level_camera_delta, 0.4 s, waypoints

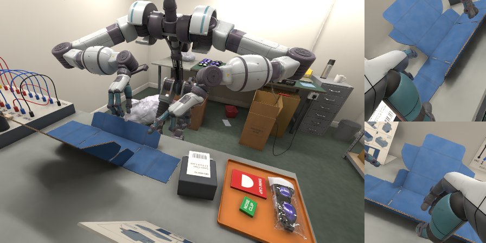R -236 379 684, 18 95 -26, -37 -18 -91, 31, tips 22 32 153, 30 83 155, 6 84 154. L 15 393 569, 0 100 -6, 78 4 63, 70, tips 24 -26 133, 38 -177 120, 8 -55 93. Base. Camera 491, 5 51 86, 100 -9 0

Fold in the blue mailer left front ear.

R496549489500500500499t500500500i500500500m500500501 L500500500500500500501t500501500i500500500m500500500 B500500500
